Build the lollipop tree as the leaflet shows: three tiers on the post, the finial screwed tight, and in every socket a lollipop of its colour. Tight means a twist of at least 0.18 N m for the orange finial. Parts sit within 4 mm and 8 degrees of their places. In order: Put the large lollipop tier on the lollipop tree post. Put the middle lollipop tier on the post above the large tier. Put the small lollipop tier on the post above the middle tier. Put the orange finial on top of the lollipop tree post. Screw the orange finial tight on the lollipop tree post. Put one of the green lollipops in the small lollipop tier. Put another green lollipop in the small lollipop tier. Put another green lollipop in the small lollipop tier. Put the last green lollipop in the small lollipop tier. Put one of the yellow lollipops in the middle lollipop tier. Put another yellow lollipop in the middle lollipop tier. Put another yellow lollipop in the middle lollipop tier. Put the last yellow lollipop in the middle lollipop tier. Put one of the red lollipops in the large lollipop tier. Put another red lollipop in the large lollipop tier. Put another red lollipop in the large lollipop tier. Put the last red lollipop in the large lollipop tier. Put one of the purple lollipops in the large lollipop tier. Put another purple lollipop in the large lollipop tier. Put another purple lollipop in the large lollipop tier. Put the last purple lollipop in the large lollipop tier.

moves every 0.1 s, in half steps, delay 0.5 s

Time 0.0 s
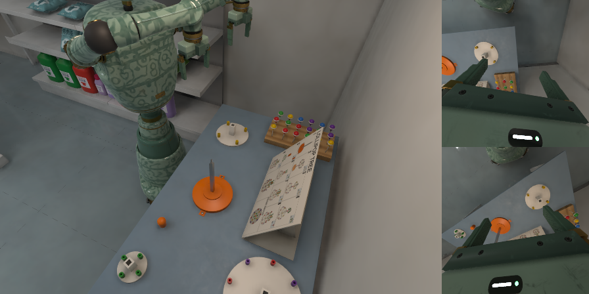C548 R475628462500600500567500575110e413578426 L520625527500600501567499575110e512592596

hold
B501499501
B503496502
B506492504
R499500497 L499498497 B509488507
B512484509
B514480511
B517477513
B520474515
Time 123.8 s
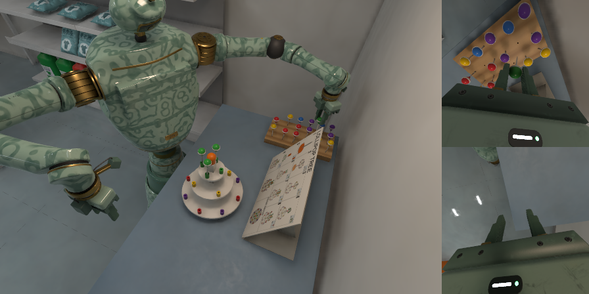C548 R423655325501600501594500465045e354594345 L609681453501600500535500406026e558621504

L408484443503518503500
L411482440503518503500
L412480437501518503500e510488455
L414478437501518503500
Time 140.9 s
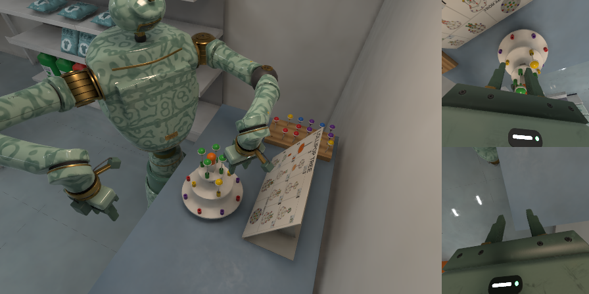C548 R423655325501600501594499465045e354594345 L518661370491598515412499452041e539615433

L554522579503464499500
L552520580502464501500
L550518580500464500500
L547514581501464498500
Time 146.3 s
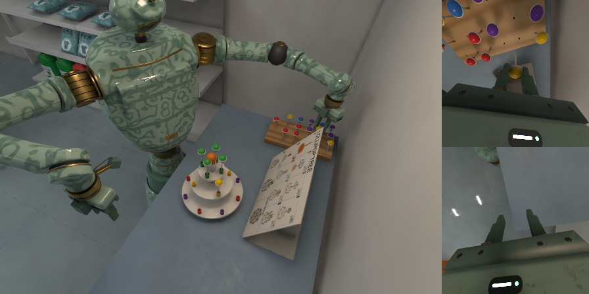C548 R423655325501600501594500465045e354594345 L607683440490599492559499419026e559623494

L404466459499508502500
L405476451500508500500e504484476
L404484447502508501500
L408490443502508501500
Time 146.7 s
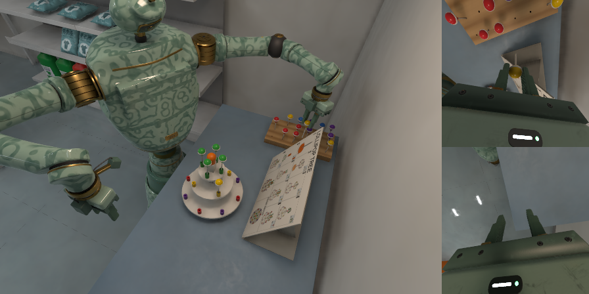C548 R423655325501600501594500465045e354594345 L587669433490599493556499417026e559618501

L408496442500508500500
L409498440499508502500
L409498440499508502500
L409500440500508500500
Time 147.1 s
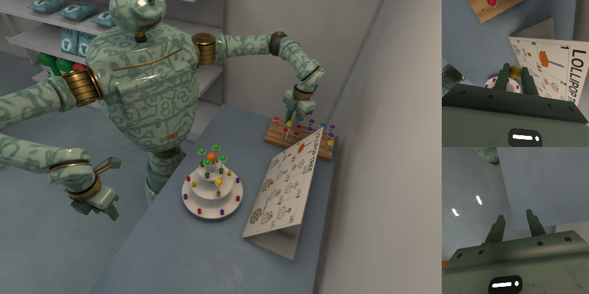C548 R423655325501600501594500465045e354594345 L566662423490599493552499414026e559615500

L410506442500508500500
L409510446500508500500
L409514446500508500500
L410516449500510500500
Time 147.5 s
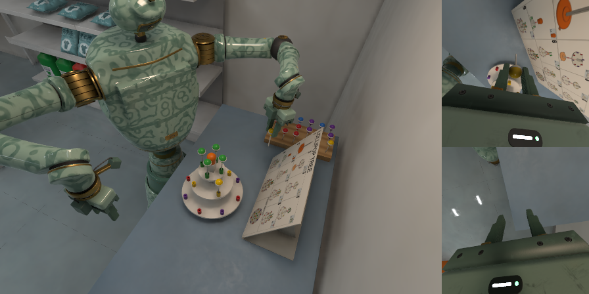C548 R423655325501600501594500465045e354594345 L547662410490599495547500411026e560614487

L423520455498508499500
L440520466498506499500
L466524481
L489526494
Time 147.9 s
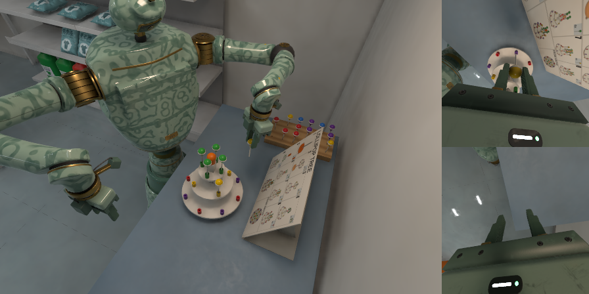C548 R423655325501600501594500465045e354594345 L527663397491599496541500409026e558613470

L500516500
L499504502
L499500502
hold
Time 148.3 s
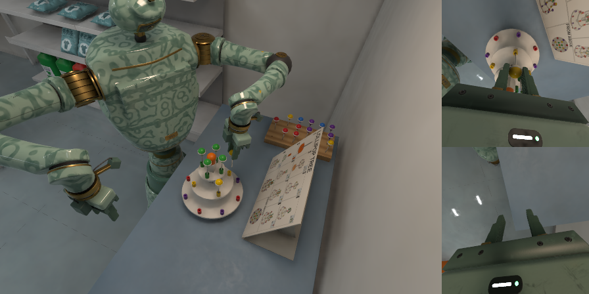C548 R423655325501600501594500465045e354594345 L511668388491600497536500407026e553615454

hold
L499506502
L497512501501500503500
L497516501
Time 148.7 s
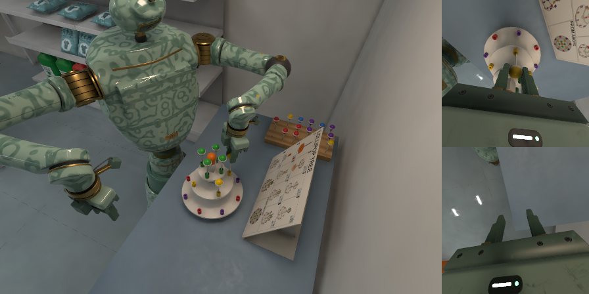C548 R423655325501600501594500465045e354594345 L511671388491600496536500407026e553617453

L499518502
L499518502
L499520502
L500518500
L500514500
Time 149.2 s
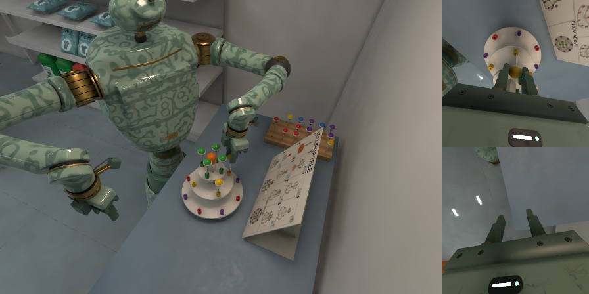C548 R423655325501600501594500465045e354594345 L510672388490599497536500407026e553618453

hold
hold
L499502502500500500515
hold
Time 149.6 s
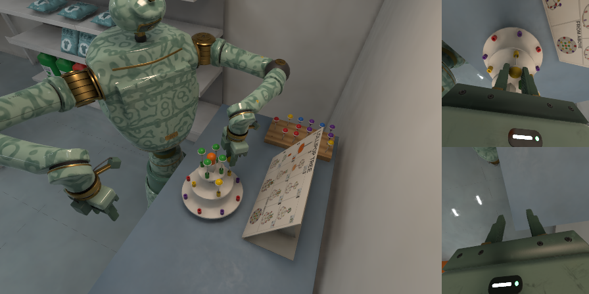C548 R423655325501600501594500465045e354594345 L510677388490599497536501407026e552621453

hold
L500498500
L500496500
L502482501
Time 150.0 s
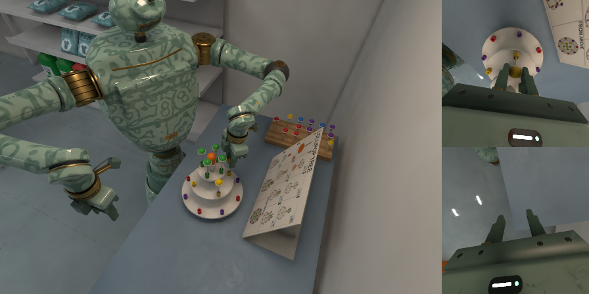C548 R423655325501600501594500465045e354594345 L510678388490599497536500407026e552622453

L503468503
L505464504
L509468505500498500500
L517478512500492500500
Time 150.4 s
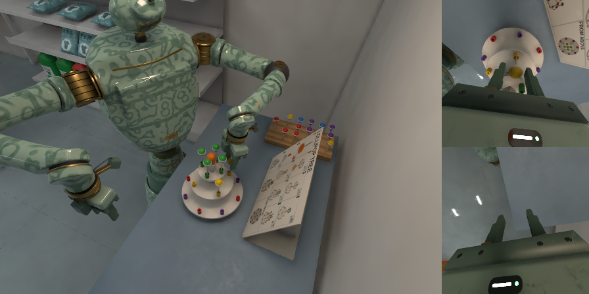C548 R423655325501600501594500465045e354594345 L510679388490599497536501407041e552622453

L528488523499484502500
L541496538499474502500
L552500551499468502500
L557502554499466504500
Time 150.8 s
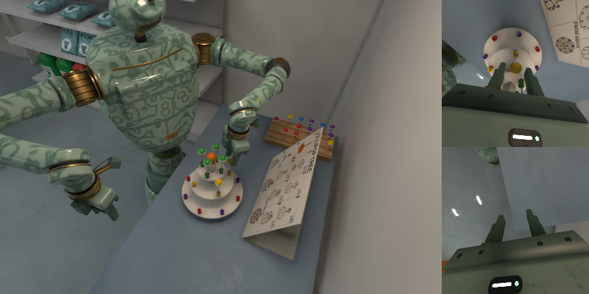C548 R423655325501600501594500465045e354594345 L511673388490599497536500407041e553619454

L557506554499464504500
L559508555499464502500
L559508553499464502500
L561508550497464501500
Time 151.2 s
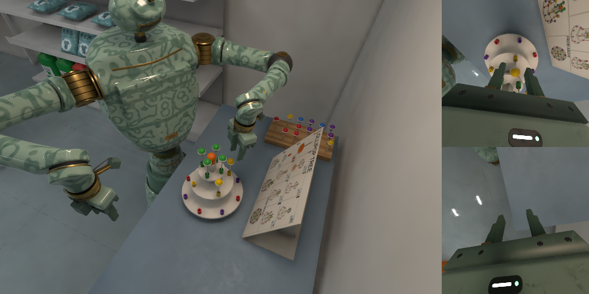C548 R423655325501600501594500465045e354594345 L517670393490599495547500412041e556617462

L564510546497464501500
L567512543499464502500
L570514542499464502500
L571514540497464501500
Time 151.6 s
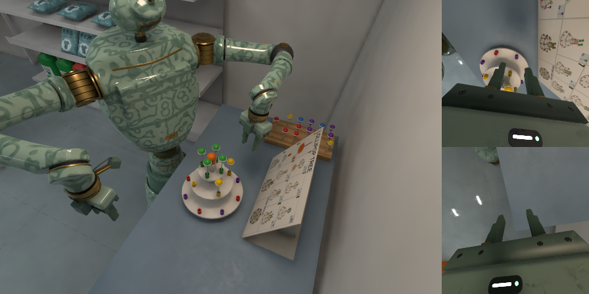C548 R423655325501600501594499465045e354594345 L530671405489599490569500428041e560617480

L573516539496464501500
L574516537496464501500
L574516537497466501500
L576516536497466501500
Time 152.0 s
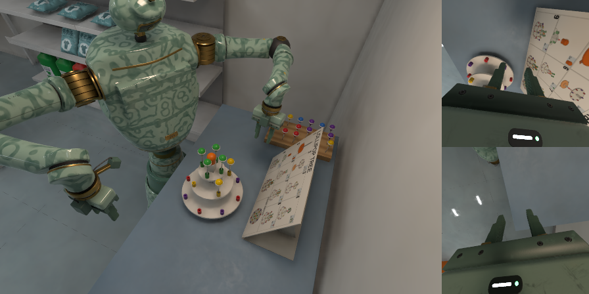C548 R423655325501600501594499465045e354594345 L544674416491599486586500449041e559618496

L578516532496464499500
L578516530496464499500
L580516531496464499500
L583514528496464499500
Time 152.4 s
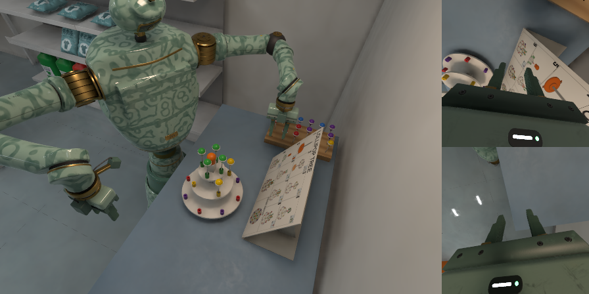C548 R423655325501600501594499465045e354594345 L558677424494598481596500472041e557618508

L587514523496464499500
L591514518496464499500
L595514515496464499500
L597514514496464499500
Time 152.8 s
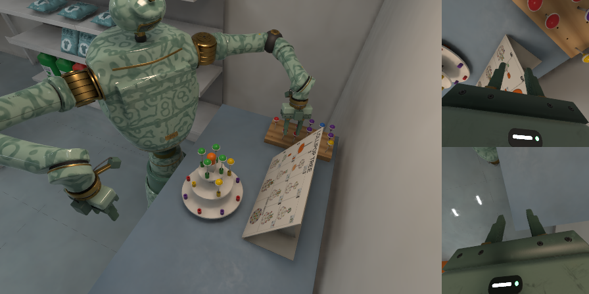C548 R423655325501600501594499465045e354594345 L578681432500598478600501502041e555619513

L596514511496464499500e511504457
L588516510499466497500
L575516506499472497500
L547522500499484497500
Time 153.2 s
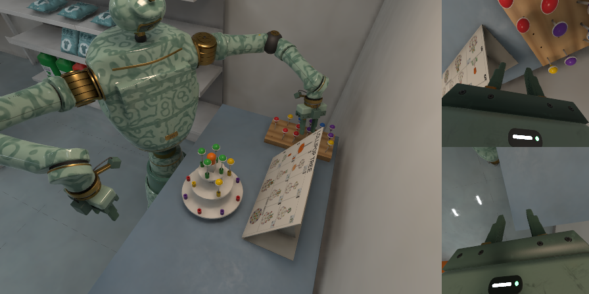C548 R423655325501600501594499465045e354594345 L597685438506597476596501529041e555620512

L521524495499494497500
L506516496
hold
hold
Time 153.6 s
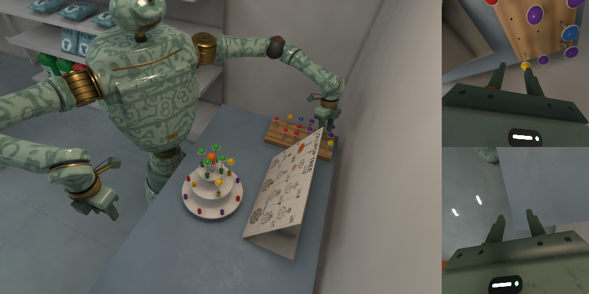C548 R423655325501600501594500465045e354594345 L618688441513596477585501553041e558622503

hold
hold
L498500499
hold
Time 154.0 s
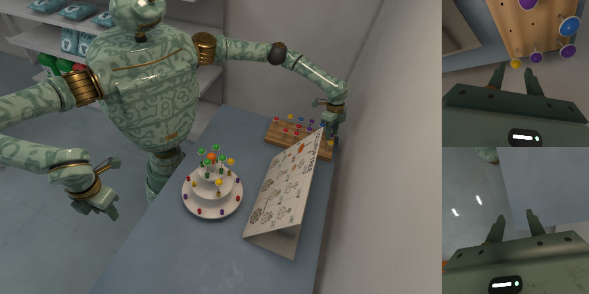C548 R423655325501600501594500465045e354594345 L624693441516596477581501559041e559625496

L498498499
hold
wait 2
L503508499
L508520496
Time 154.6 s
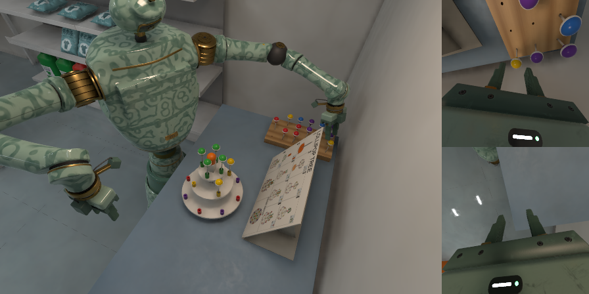C548 R423655325501600501594500465045e354594345 L624693441516596478581500559041e559625496

L509536493
L510544491
L507538492501498498500
L504524495
hold
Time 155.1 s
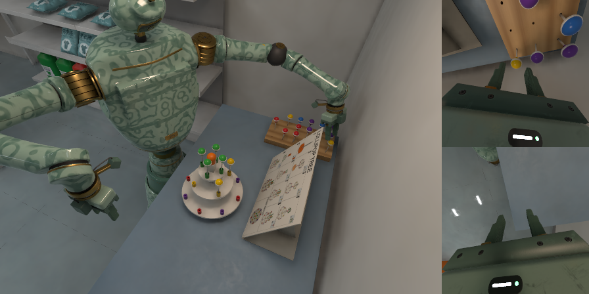C548 R423655325501600501594500465045e354594345 L625694440516596478581500559041e559625496

L500502500
hold
L500498500500500500482
L500498500
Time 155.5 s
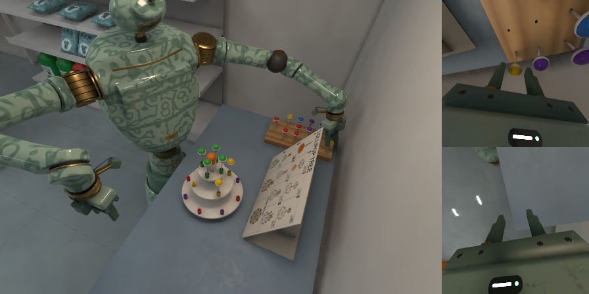C548 R423655325501600501594500465045e354594345 L626702438516596478580500560041e559629489

hold
hold
L500496500
L500484500
L497466501
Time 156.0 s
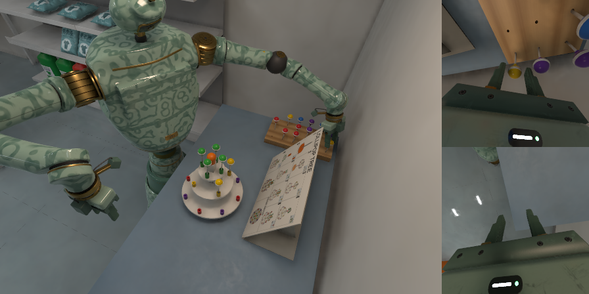C548 R423655325501600501594500465045e354594345 L626703438517596478580500560033e558630489

L493438502
L487414502500502500500
L468404499
L446408497
L428420493
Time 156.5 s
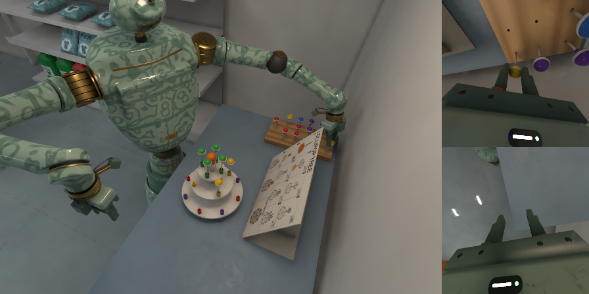C548 R423655325501600501594500465045e354594345 L627702438517596478580500560026e559630489

L415432489502502501500e491470548
L406442483e490474541
L401450479501504503500
L397458478
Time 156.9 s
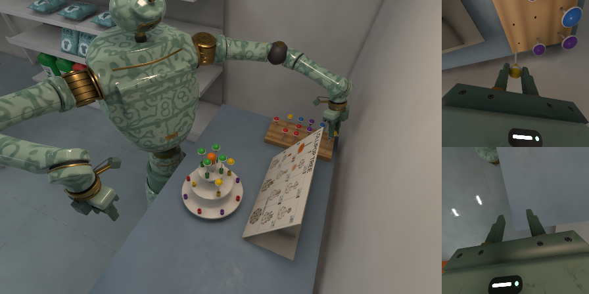C548 R423655325501600501594500465045e354594345 L623685438517596478581499559026e559622497

L397464478499504502500
L397468474
L396472469502504501500
L396474465502506501500
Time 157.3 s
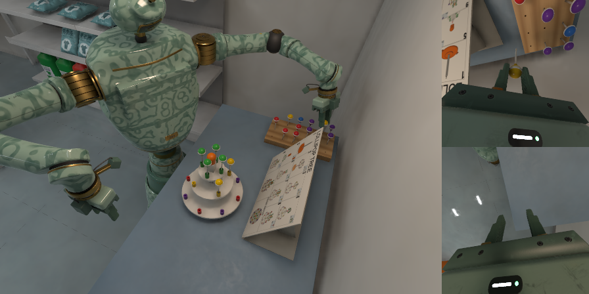C548 R423655325501600501594500465045e354594345 L606670435518596478581499559026e557616509

L396476463501506503500
L397478461501506503500
L398480459500506500500
L398482459500508500500e512474443
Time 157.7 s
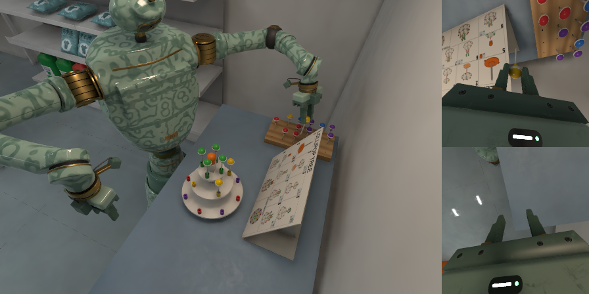C548 R423655325501600501594500465045e354594345 L584662430517596477582499557026e555614513

L398482459500508500500e509470433
L395484460502508501500
L395486462499508502500
L396490465499508502500
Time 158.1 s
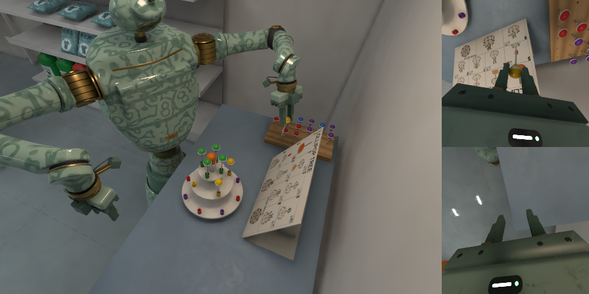C548 R423655325501600501594500465045e354594345 L562656421517596477584499554026e557612506

L395494467500508500500
L394498470500508500500
L392504474500510500500
L393512479500510500500
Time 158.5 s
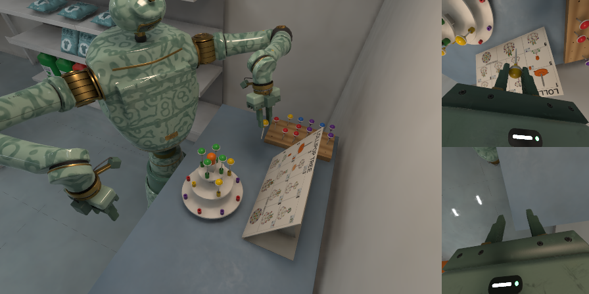C548 R423655325501600501594500465045e354594345 L539652412517596476587498550026e559606492

L395520479500510500500
L407532479500508500500e461504407
L423546483499506502500
L453560489
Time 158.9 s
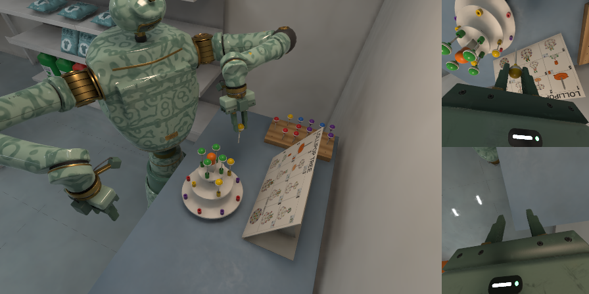C548 R423655325501600501594500465045e354594345 L516651404516595475589497545026e557599472

L481566495497504501500
L496556499
L500540500499500502500
L500520500
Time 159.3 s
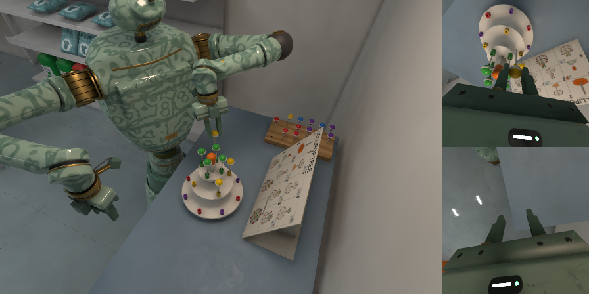C548 R423655325501600501594500465045e354594345 L496654400516595474592496539026e548596450

L499506502
hold
hold
hold
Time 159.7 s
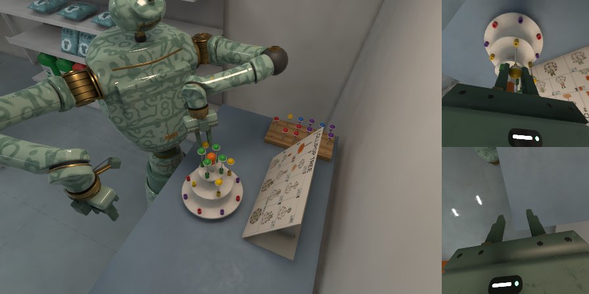C548 R423655325501600501594500465045e354594345 L488668398515595473593496536026e545604442

hold
L501504498
L501508496502500501500
L499514497
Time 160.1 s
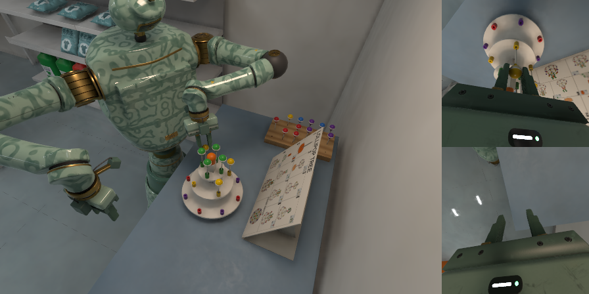C548 R423655325501600501594499465045e354594345 L488671398514595473593497537026e545606442

L498516499
L500518500
L499518502
L499518502
L500514500
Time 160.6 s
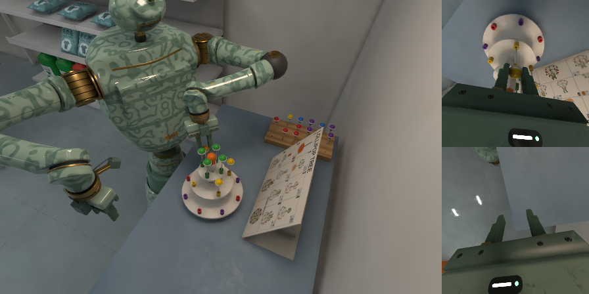C548 R423655325501600501594500465045e354594345 L488673397514595474593497537026e546607442

L500508500
hold
hold
R499496497 L499500502500500500515
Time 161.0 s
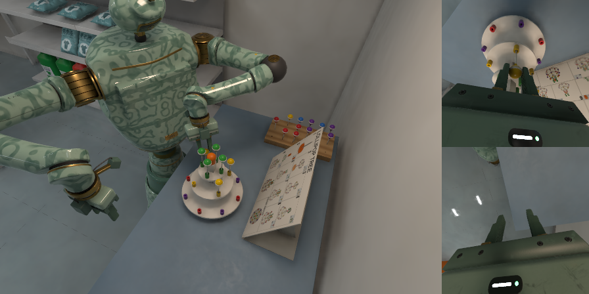C548 R423655325501600501594500465045e354594345 L488677397514595474593497537026e545610441

R497492490500502500500 L499498502
R491488473500504500500 L498484506
R483488453500508500500 L497466509e504480506
R476488432498512499500 L497446508500502500500
R472486418498514499500 L502438507502504501500
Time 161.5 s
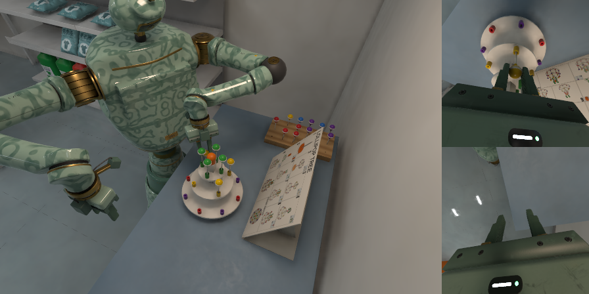C548 R423655325501600501594499465045e354594345 L488678397514595473593496537026e545612441

R471484415500514500500 L517448506502510501500
R473486422500514500500 L535466504500518500500
R482490443497510501500 L549484507500526500500
R489494464497506501500 L553498513502532501500
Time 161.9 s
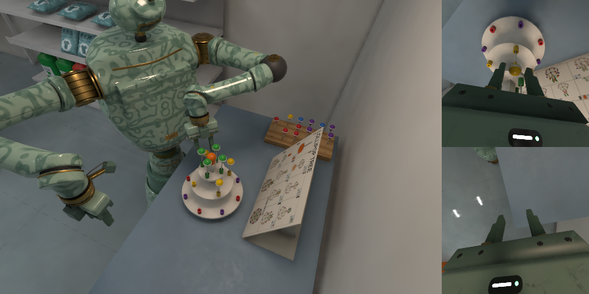C548 R421653319501600501592500461045e354594345 L487675398514595473593497537041e546609441

R493498485 L554506515502534501500
L556510516503536499500
R498498499 L554514515503536499500
R500498500 L554518515503536499500
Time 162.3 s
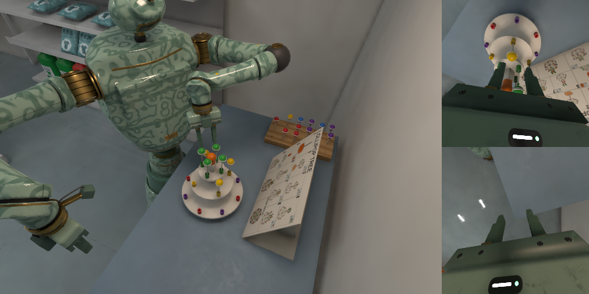C548 R415650301502600502588499452045e357594344 L491664399511596473596497529041e549603448

L556520516501536498500
L555520520501536498500
L551518523503536499500
L550518526503536499500
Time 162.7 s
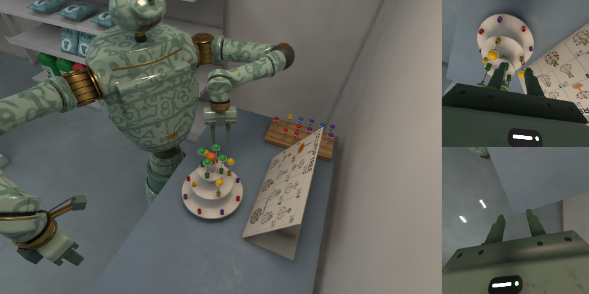C548 R413649296501600501586499450045e359594343 L503665402503596473600497503041e557611464

L551516531503536499500
L548516537503536499500
L546516542501536498500
L546516544501536498500
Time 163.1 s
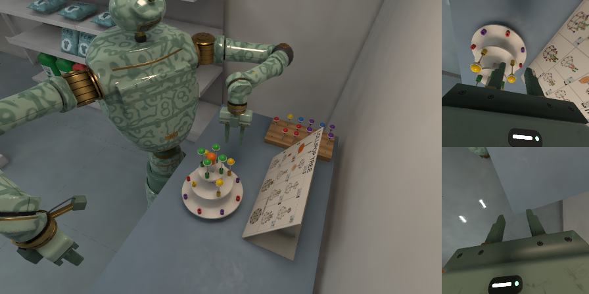C548 R414649296501600501586499450045e359594343 L515669406496597475597497476041e560618479

L544514548503536497500
L543514552503536497500
L542512554501536496500
L543512558501534496500
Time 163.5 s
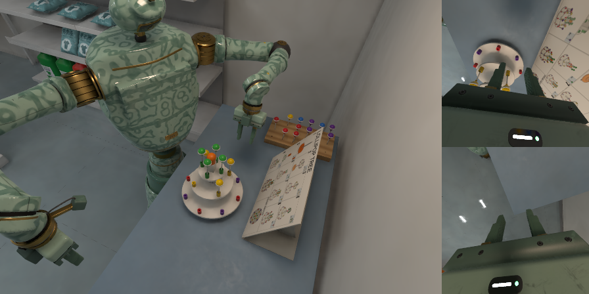C548 R414649296501600501586499450045e359594343 L526673413490597479587498450041e560621492

L542512560503534499500
L542512562503536499500
L542512562501536496500
L543512562501536496500
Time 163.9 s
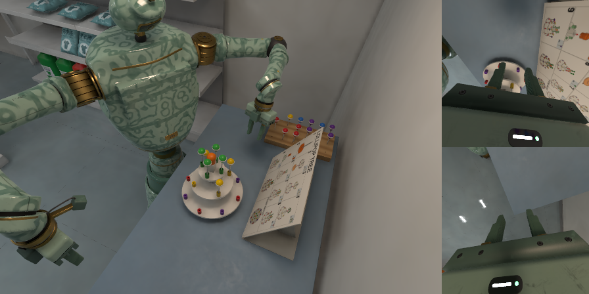C548 R414649296501600501586499449045e359594343 L536676423485598484570498428041e558621504

L546510561501536496500
L548510562501536496500
L550510563503536497500
L552510563503536497500
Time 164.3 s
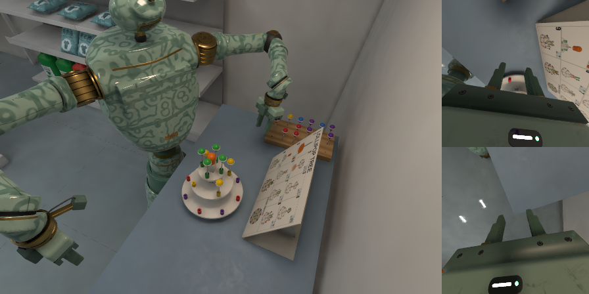C548 R413649296501600501586499449045e359594343 L546679436483598489548499412041e554620515

L558510563501536496500
L564510564499536496500
L571508564499536496500
L575508563501536496500
